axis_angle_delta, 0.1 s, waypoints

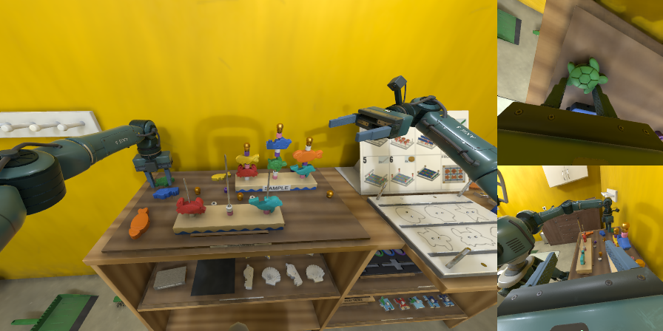R 510 -271 272, -14 98 -15, 99 14 0, 91. L 640 300 28, 0 0 -100, 20 -98 0, 49. Base. Camera 119 -5 409, 86 -4 -52, -5 -100 0

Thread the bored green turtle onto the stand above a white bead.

right position: 0.0 0.1 0.0
left position: 0.1 0.0 0.8; rotation: 0.02 -0.70 0.71 0.6; gripper: 4.6
base: 0.0 0.0 0.0
